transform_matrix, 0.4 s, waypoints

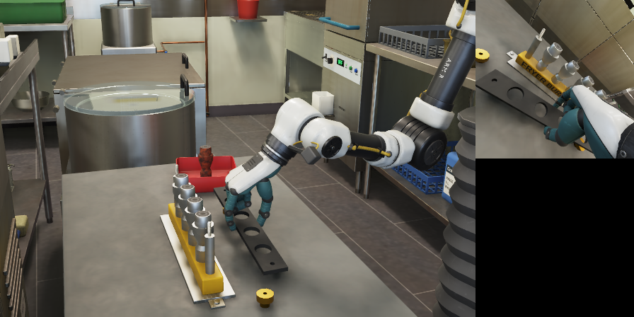R 487 -339 50, -2 -6 -100, 94 -33 0, 25, tips 15 20 124, 16 74 125, 6 44 63, -10 41 57, -22 41 52. Base. Camera 1088 447 538, -56 -76 -34, -81 59 0
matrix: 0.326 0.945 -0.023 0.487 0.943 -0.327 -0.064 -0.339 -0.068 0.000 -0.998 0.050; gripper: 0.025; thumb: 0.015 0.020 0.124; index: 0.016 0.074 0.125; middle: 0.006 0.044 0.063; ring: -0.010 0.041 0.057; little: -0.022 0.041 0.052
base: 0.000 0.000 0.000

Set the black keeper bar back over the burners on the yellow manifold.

matrix: 0.335 0.942 -0.010 0.528 0.942 -0.335 -0.032 -0.355 -0.033 0.001 -0.999 0.135; gripper: 0.010; thumb: 0.017 0.037 0.121; index: 0.017 0.057 0.122; ring: -0.011 0.042 0.056; little: -0.022 0.042 0.051
